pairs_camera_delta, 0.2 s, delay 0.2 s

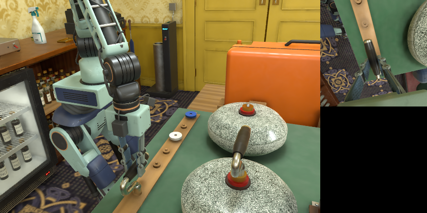R -70 165 735, 6 90 44, 91 13 -39, 26. Base. Camera 1325, -6 -90 -44

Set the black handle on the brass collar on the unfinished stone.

position x=-2 y=-23 z=-11 rotation rx=+0.0 ry=-0.9 rz=-0.4 grip=-16
